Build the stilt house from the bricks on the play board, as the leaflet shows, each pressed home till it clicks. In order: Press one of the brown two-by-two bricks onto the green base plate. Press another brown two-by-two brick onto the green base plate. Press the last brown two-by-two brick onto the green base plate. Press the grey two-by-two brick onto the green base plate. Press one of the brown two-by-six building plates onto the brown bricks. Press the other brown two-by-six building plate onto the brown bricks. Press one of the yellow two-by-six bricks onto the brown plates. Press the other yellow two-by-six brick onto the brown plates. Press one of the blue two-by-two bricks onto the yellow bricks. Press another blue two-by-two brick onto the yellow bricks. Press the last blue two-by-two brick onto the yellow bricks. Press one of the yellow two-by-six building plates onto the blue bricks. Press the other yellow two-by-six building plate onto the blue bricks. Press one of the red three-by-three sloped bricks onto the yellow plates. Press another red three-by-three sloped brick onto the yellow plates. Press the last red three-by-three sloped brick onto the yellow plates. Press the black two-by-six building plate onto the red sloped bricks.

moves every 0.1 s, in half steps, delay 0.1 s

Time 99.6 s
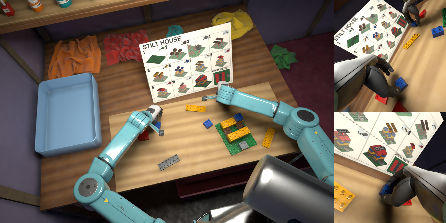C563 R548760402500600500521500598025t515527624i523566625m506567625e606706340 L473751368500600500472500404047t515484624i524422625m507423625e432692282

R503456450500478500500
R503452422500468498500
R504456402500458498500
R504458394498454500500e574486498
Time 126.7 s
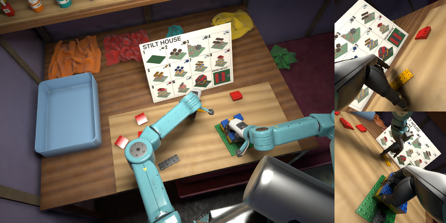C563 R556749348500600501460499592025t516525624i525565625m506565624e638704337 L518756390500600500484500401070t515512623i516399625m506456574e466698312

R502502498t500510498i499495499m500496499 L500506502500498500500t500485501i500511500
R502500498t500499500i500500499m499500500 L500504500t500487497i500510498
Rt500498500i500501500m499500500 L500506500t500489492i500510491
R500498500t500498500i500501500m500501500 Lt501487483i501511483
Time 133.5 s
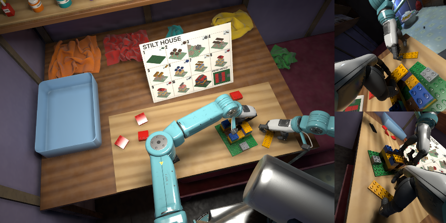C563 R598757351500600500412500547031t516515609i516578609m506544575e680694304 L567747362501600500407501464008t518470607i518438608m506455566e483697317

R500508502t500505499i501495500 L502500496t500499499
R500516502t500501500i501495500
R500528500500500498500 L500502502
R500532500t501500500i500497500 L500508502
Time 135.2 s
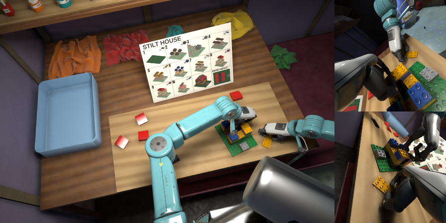C563 R598766350500600500412500547009t518529607i518563608m506543572e679697306 L568749362502600501407502464008t518470605i518438607m507455563e483699317

Rt500505498m500500497
Ri501494498m500500497
Rt500502499i501496498m500500497
R502504506t500501499i501496499m500500497
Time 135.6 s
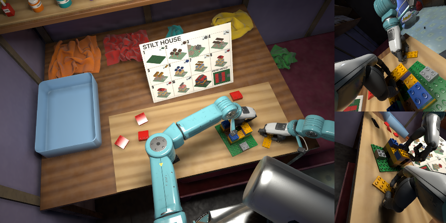C563 R598766350500600500412500547008t518530606i518562608m506543569e679697306 L568749362502600501407503464008t518470605i518438607m507455563e483699317

Rm500501498
hold
Rt500502499i501495498
Rt500503498m500500499
Rt500504498i501494497m500500498 L500532500
Rt500505498i501493497 L500518500
Rm500501498 L500504500t500496499i501506499
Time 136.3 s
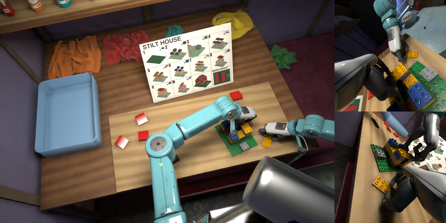C563 R598766351500600500412500547009t518530607i518562608m506544565e679697306 L568749362502600501407502464008t518470605i518438607m507455563e483699317

R502498504 L500500500t500499499i500502499
R502492502t500505497 L500500500t500501499i500499499
R498482500 Lt500502499i500498499
R496474500500498500500t500503498i501496498 L500498500t500503500i500497500
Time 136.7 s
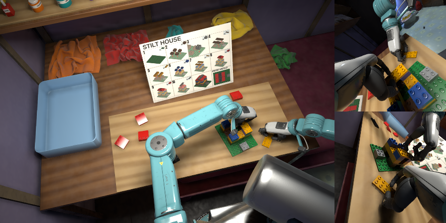C563 R598765351500600500412500547008t518530607i518561608m506545563e679696306 L568748362501600500407501464008t518470606i518438607m507455563e483699317

R484456503500492500500m500499502 L498488500i500497500m500500502
R468436504500482500500e489482523 L492480500t499501501i499497501m500501506
R448424505500472500500m500499503e474482542 L466478498500502500500t499501500e470482496
R430424506500462500500e459488558 L436482498500504500500m500500506
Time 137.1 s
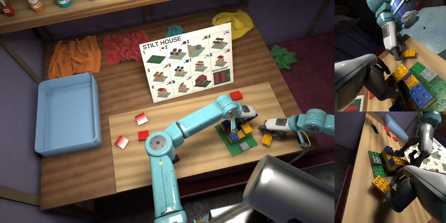C563 R595756352500600500409500541008t518530607i518562608m506544564e678694308 L567746362501600500407501464013t518473606i518435607m507456565e482698317

R412442507498452500500i500495498e440496576 L406492497500506500500m500500506
R400464508498444500500m500500501 L387502494500508500500
R392484510500440500500 L380506495498508500500
R390496510500438500500 L377508493498508500500t500500501
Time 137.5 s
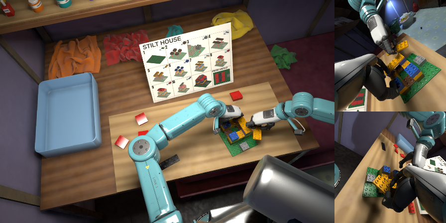C563 R577743353500600500400500508008t518531607i518562609m506544566e665693323 L549744361501600501405502468013t517473606i517433608m507456573e467697312

R402504508500446500500t500503498i501494497m500500499 L378510495498508500500m500500501e427504454
R420506505500456500500i501493497m500501498 L378510495498508502500
R450508503502472502500t500504498m500500497 L380508495500508502500
R476510501502486502500t500505497i502492496m500501498 L379510493500508502500
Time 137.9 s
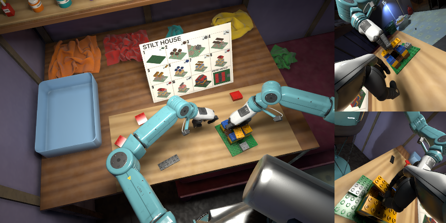C563 R557743355501600499405501469008t518531607i518562609m506544566e643696336 L522745360501600500404501473014t517473607i517433608m507457574e451698302

R492508502m500500498 L379510493498508502500
R498506500t499503498i501494497 L380508495498508500500e462498462
R500506500t499502499i500495498m500500501 L378510495498508500500e468494466
L378508495500508502500
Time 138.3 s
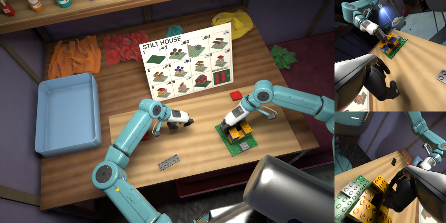C563 R553744355500600500407500463008t518531607i518562609m506545563e639697338 L497747358501600500402501479014t517473607i517433608m507457574e441699293

Rm500500503 L380508495500508502500
L382510495500508502500
L394510496500508502500
L412510495498506502500
